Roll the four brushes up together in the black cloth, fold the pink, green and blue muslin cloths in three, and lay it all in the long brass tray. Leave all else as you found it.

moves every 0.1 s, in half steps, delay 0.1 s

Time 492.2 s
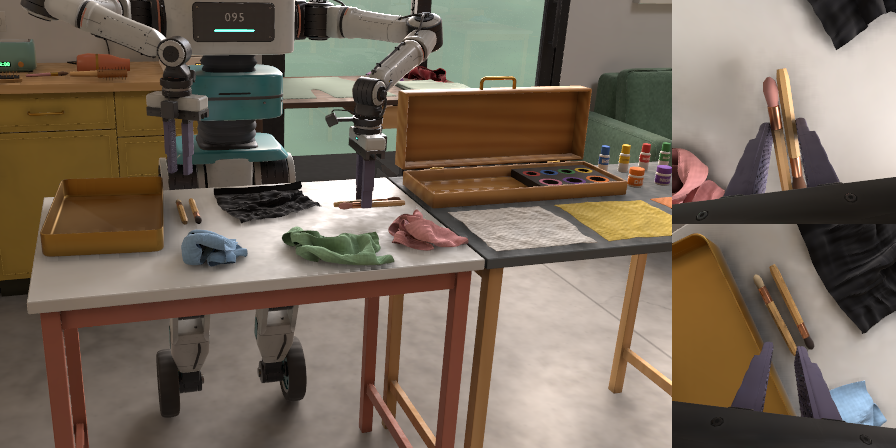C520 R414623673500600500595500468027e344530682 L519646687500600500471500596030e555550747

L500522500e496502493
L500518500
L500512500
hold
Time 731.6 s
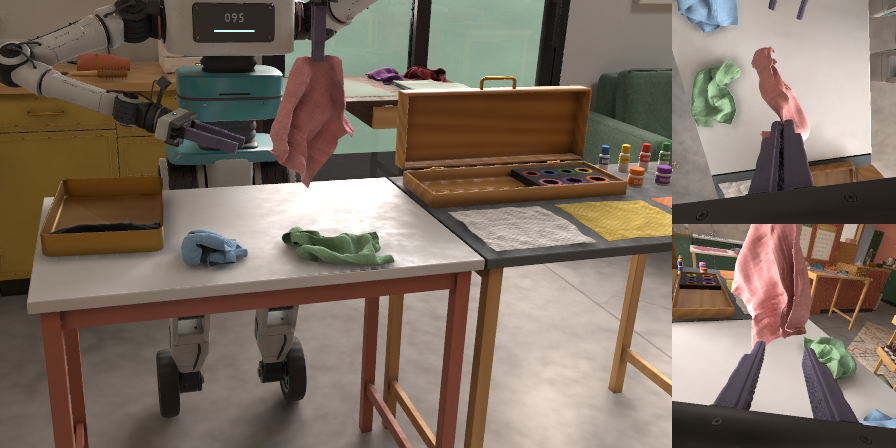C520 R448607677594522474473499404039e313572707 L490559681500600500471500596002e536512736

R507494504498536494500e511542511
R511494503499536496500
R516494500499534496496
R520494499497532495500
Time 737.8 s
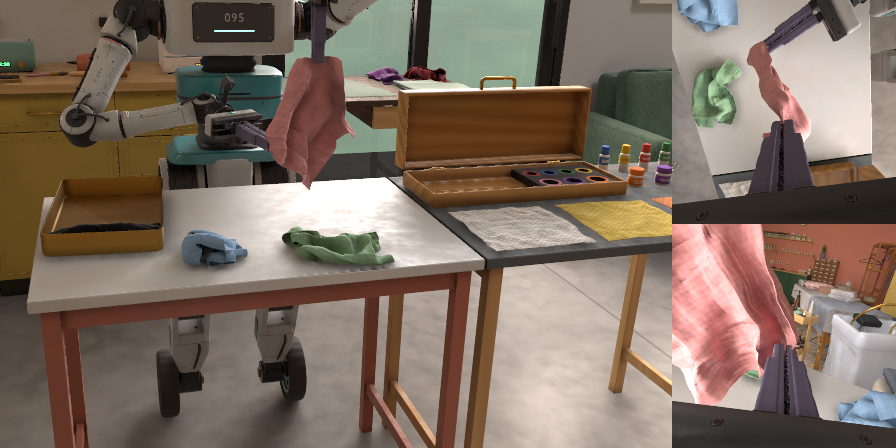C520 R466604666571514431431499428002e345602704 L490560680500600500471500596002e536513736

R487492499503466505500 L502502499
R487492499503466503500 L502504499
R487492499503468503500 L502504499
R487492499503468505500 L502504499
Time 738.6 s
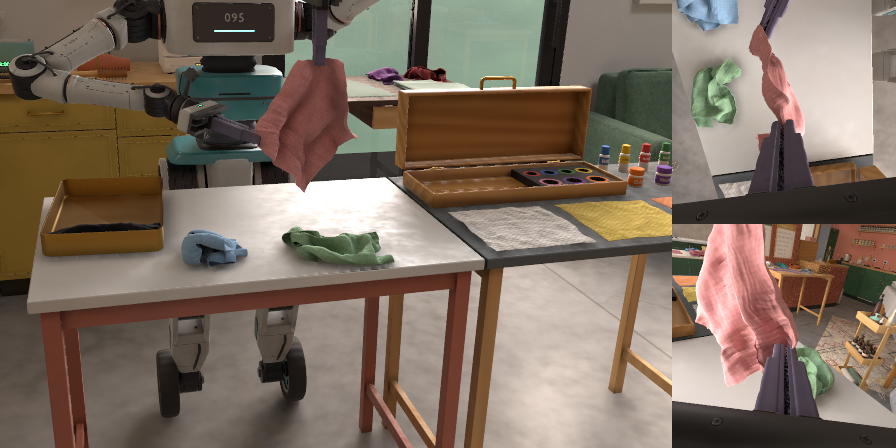C520 R460600666592525471470499405002e325570695 L491561680500600500472500596002e537513736

R487488499502470514500
R487486497501472512500 L500502500
R485484498499472513500 L500502500
R485484498500470515500 L501504498
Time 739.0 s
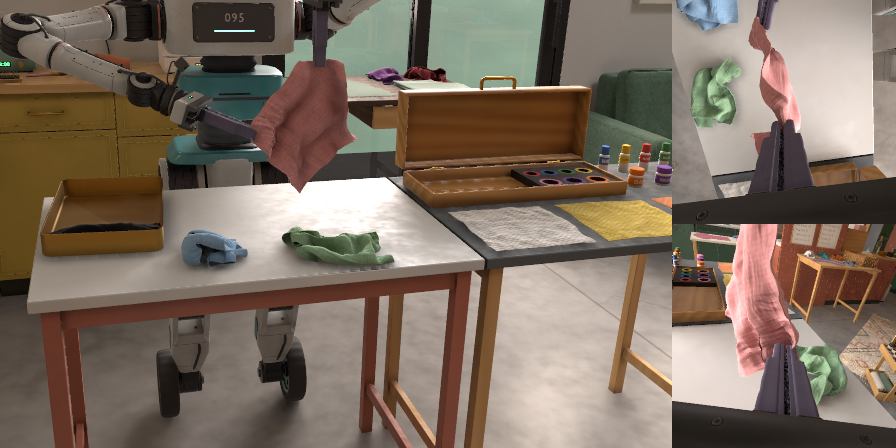C520 R457597666594535494494497400002e326546690 L491562680500600500472500596002e537514736

R485484498500468516500 L502504499
R485482498502468516500 L502504499
R483482498502468516500 L502504499
R484482500499474519500e532448498 L502504499
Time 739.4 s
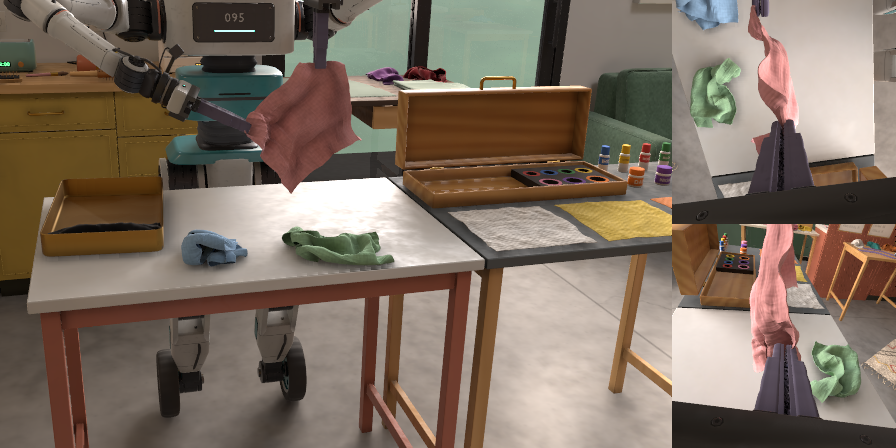C520 R453593665589544514515499401002e335528687 L491563680500600500472500596002e537514736

R485480500496484524500e524446506 L501504498
R485480500493492529500e524440512 L500504500
R485478500491496529500e524440514 L500506500
R485476500493496529500e525442516 L502506499
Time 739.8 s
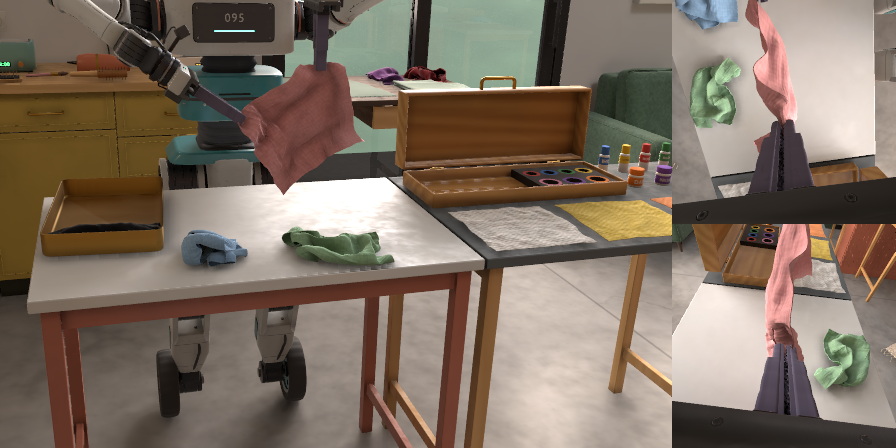C520 R450588665577562518523499403002e340515689 L491564680500600500472500596002e537515736

R485476498493496529500e529446517 L501506498
R485476498493494529500e531454517 L501508498
R485476498493494527500e531460515 L502508499
R487476499493496527500e532462512 L502506499
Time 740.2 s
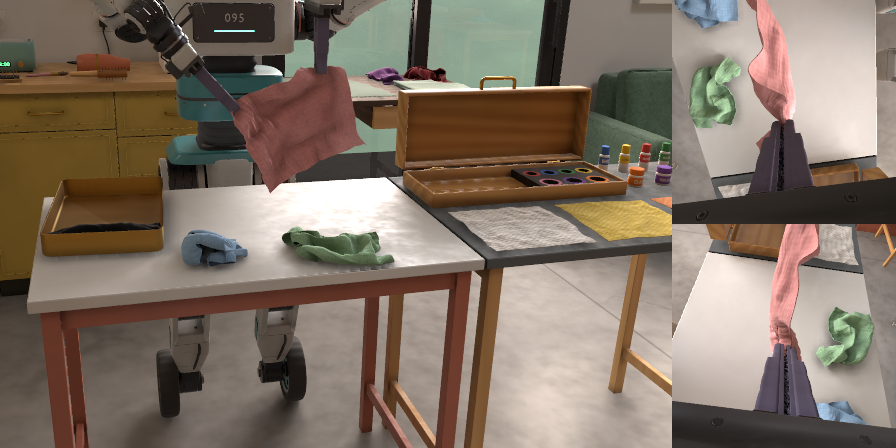C520 R446583664561577517527499404002e347505693 L492566679500600500472500596002e538516736

R489478499493496529500e534468510 L500506500
R491478498493496529500e536472509 L500506500
R492478500493498527500e534476510 L502506499
R492476500490498525500e532478510 L502506499
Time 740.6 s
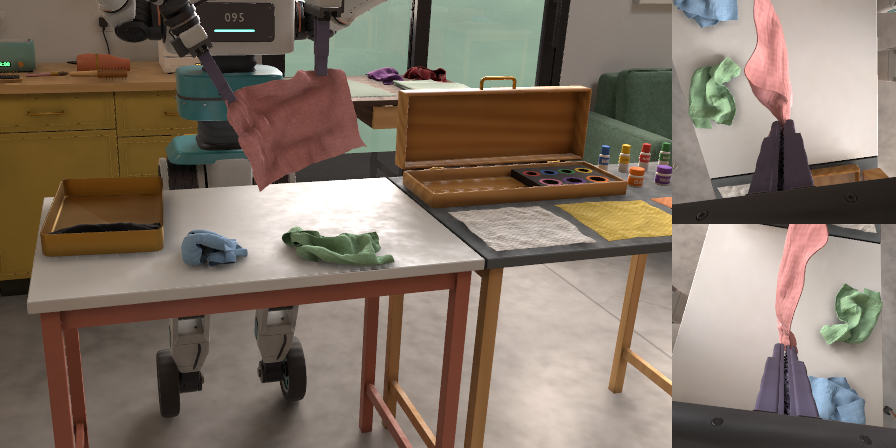C520 R444578664543589513529500404002e354498695 L492567679500600500471500596002e538516736

R492476500491500527500e533482508 L502506499
R494476500493500527500e536484505 L502506499
R494476500492500525500e538486504 L501506498
R494480500492498525500e538490504 L501506498
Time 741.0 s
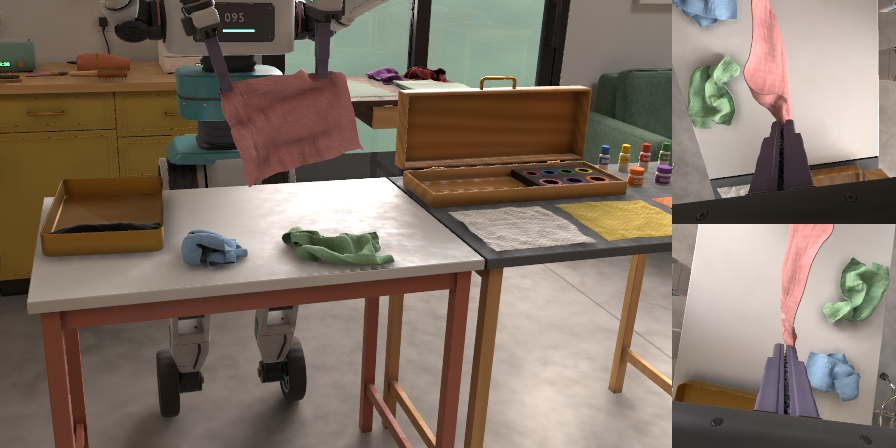C520 R442573664524597507529500404002e362495696 L492568679500600500471500596002e539517736

R494482500493498527500e542494501 L500506500
R496486501493500527500e546494502
R498490501492500525500 L502502499
R498494501493500520500
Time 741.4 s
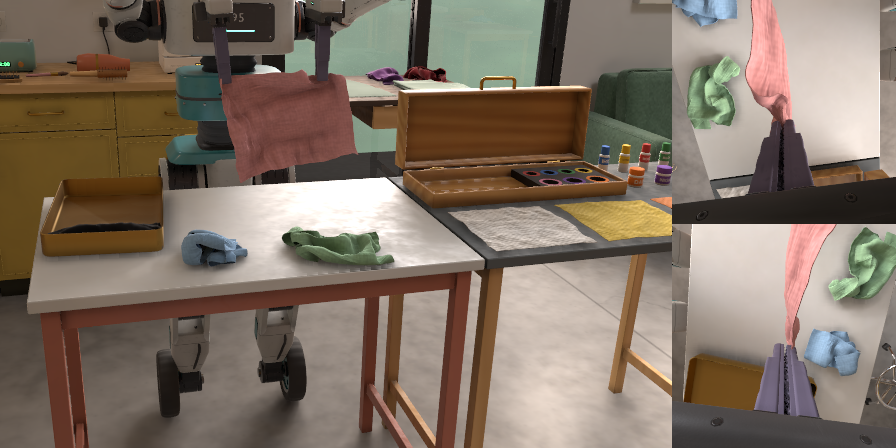C520 R441569664505600501529500404002e372493697 L492569679500600500472500596002e539517736

hold
hold
hold
hold
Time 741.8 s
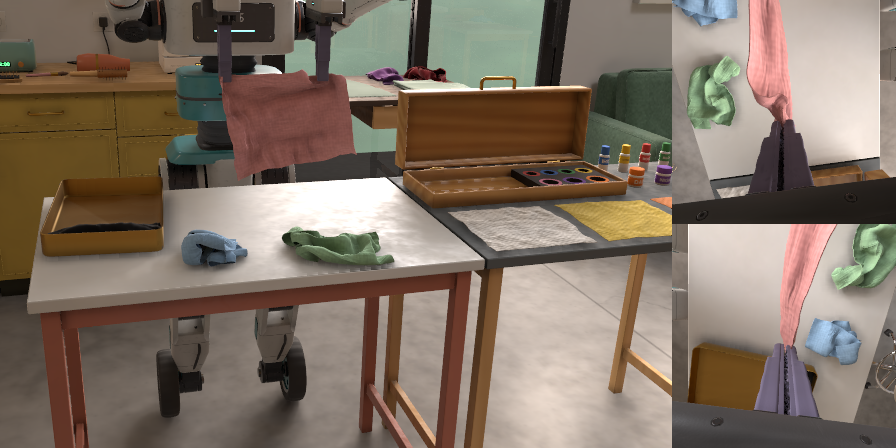C520 R441569664500600500529500404002e375492698 L492569679500600500471500596002e539517736

hold
hold
hold
hold
hold
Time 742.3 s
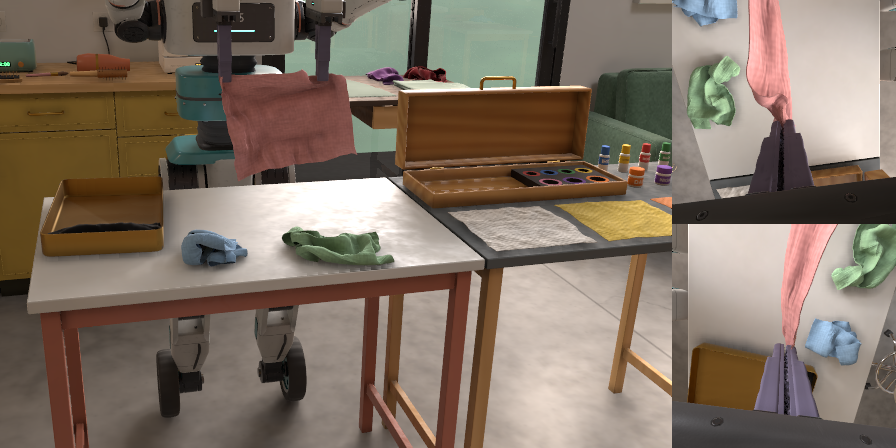C520 R441569664500600500529500404002e374492698 L492569679500600500471500596002e539517736

hold
hold
hold
R502518491 L504524491
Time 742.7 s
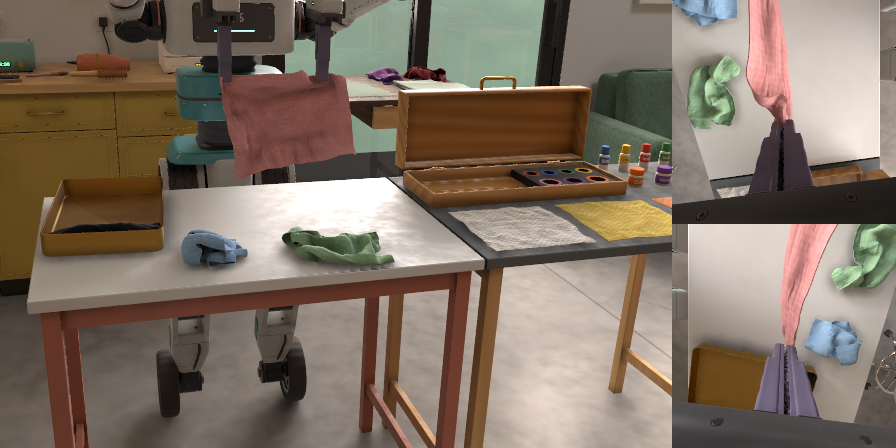C520 R441569664500600500529500404002e374492698 L492570679500600500472500596002e539517736

R504536482 L508546483
R506540478 L509554481e502518491
R505536478e503530472 L509548481
R504532482 L506544484
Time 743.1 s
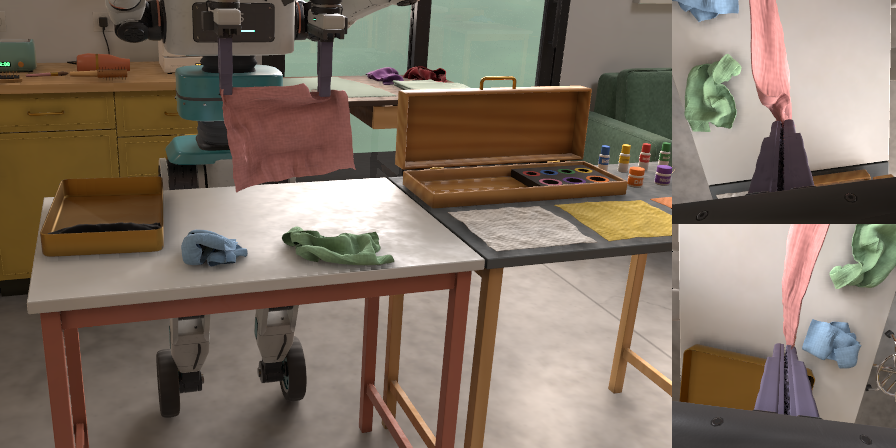C520 R442578659500600500529500404002e376497693 L494581675500600501472499596002e539521734

R502530483 L507540486
R503526487 L507536488
R503522489 L505530488
R501518489 L504524491
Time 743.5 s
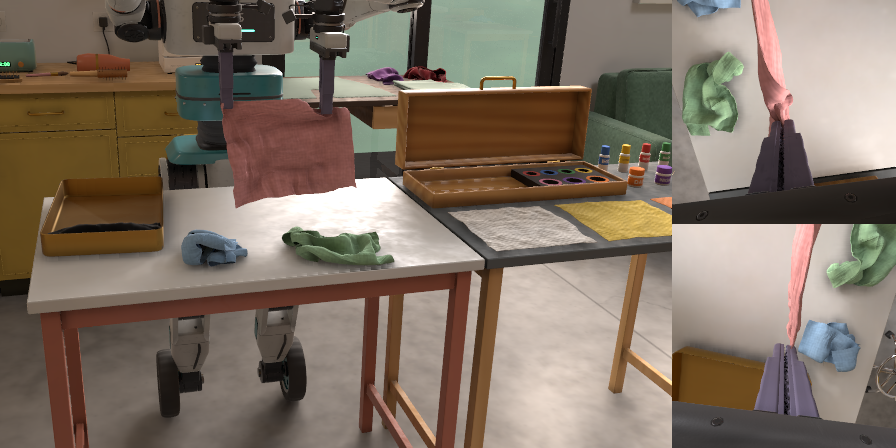C520 R443583657500600500529500404002e377501691 L495588672500600500471499596002e540525732

R500516492 L504520493
R500510494 L503514495
R499506496 L503508497
hold
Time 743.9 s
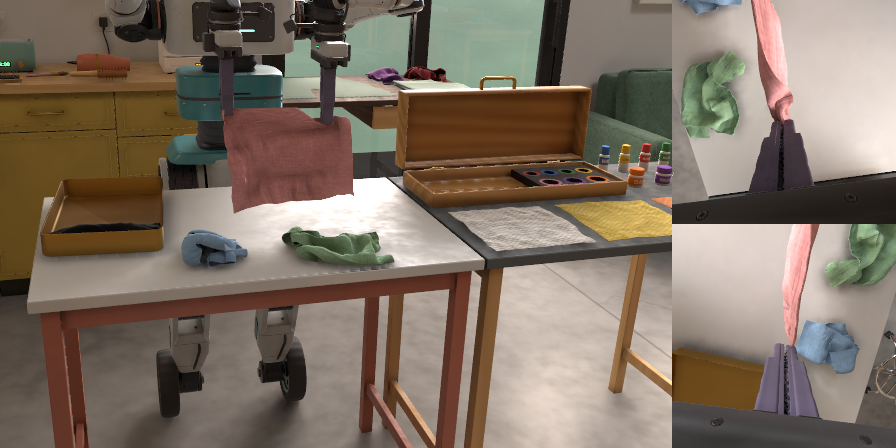C520 R443585655500600500529500404002e378502690 L496591671500600500472500596002e540527732

hold
L500500500
hold
hold
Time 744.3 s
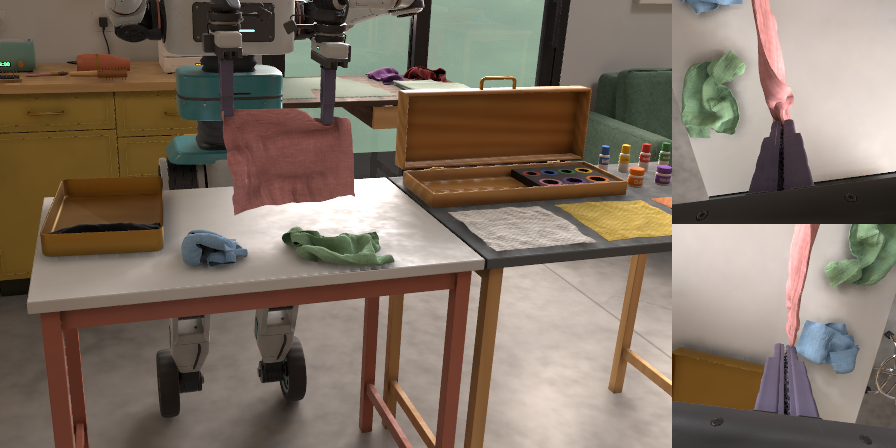C520 R443585655500600500529500404002e378502690 L496591671500600500472500596002e540527732

hold
hold
hold
hold
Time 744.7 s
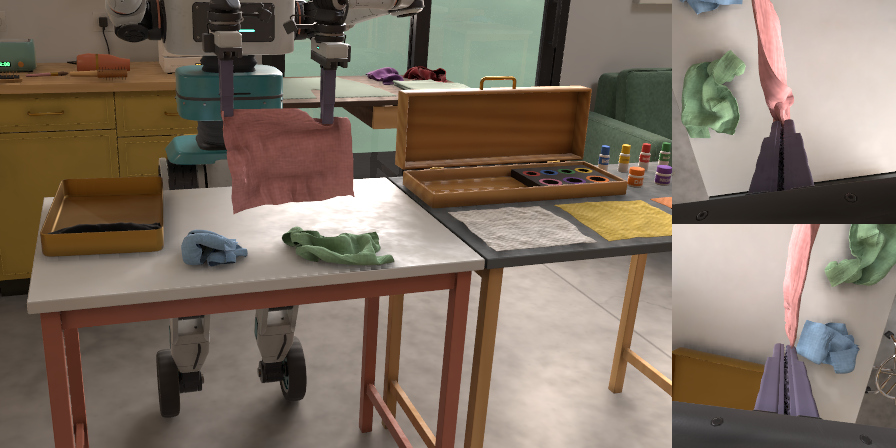C520 R443585655500600500529500404002e378502690 L496591671500600500472500596002e540527732

hold
R500500500
hold
hold
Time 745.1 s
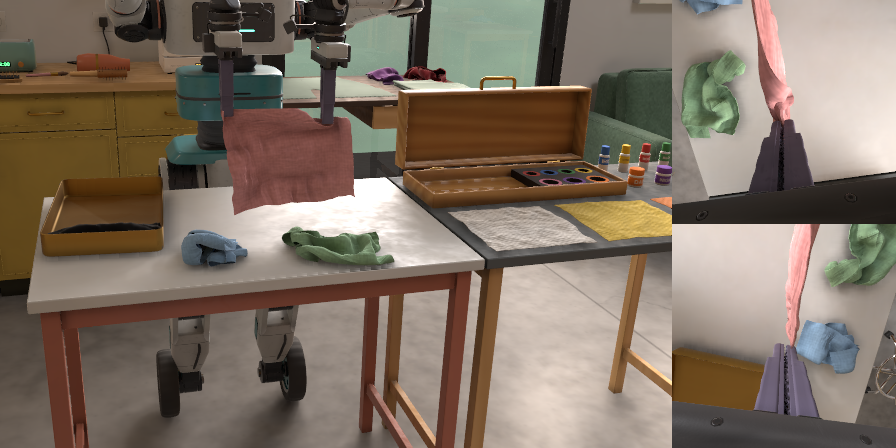C520 R443585655500600500529500404002e378502690 L496591671500600500472500596002e540527732

hold
hold
hold
R499508498 L499518498
R499518496 L499538496
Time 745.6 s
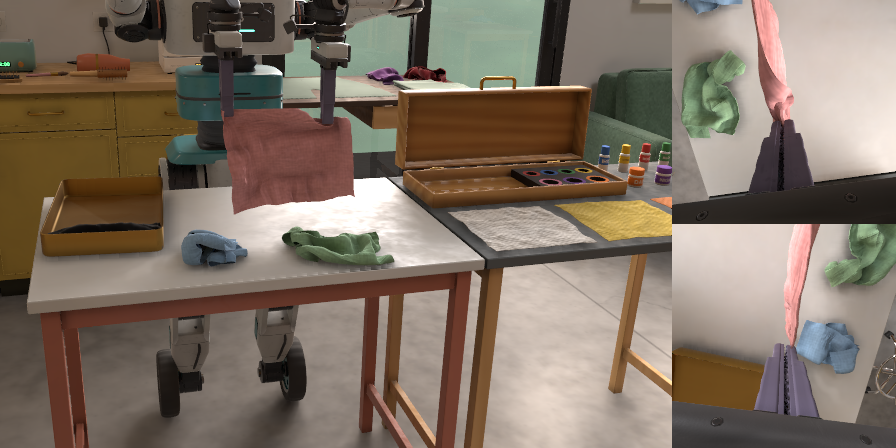C520 R443587655500600500529500404002e378503689 L496594670500600500471500596002e540528731

R498522494 L499544496
R499520496 L497540497
R498520499 L498534499e499510496
R496520501e495514491 L499532502e500506500
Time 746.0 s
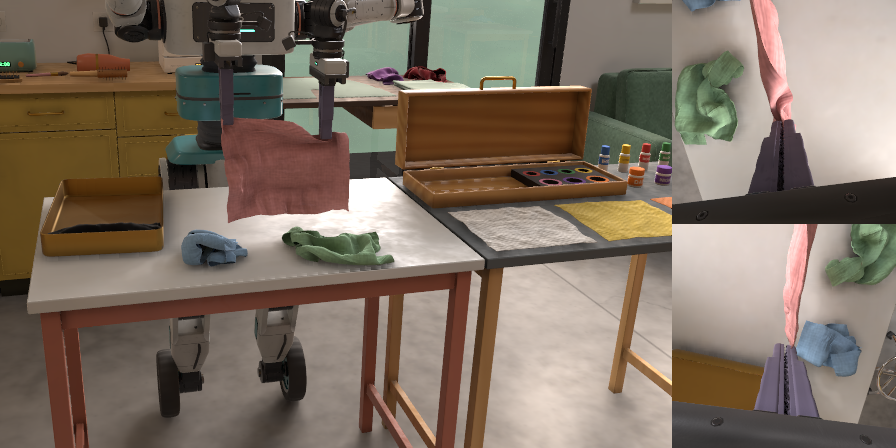C520 R443591654500600500529500404002e378505688 L495601670500600500472500596002e540531730

R494520510e487516489 L499528511
R494520522e484508494 L495524522
R490522534e484496500 L493522535
R486522541 L489524544
